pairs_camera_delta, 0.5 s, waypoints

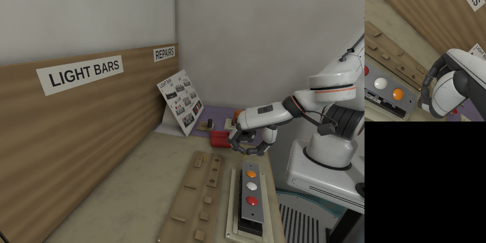R 209 105 579, -6 81 58, -94 -23 23, 0, tips 24 54 155, 27 77 157, 9 64 89, -15 61 80, -31 59 72. Base. Camera 471, 0 -89 -45

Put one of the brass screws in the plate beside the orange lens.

position x=+27 y=+23 z=+5 rotation rx=-0.1 ry=+0.7 rz=-1.3 thumb thumb_x=+1 thumb_y=+6 thumb_z=-2 index index_x=+1 index_y=-5 index_z=-3 middle middle_x=+0 middle_y=+0 middle_z=+0 ring ring_x=+0 ring_y=+1 ring_z=+0 little little_x=+1 little_y=+0 little_z=+0 | base forward=+0 left=+0 turn_left=+0.0
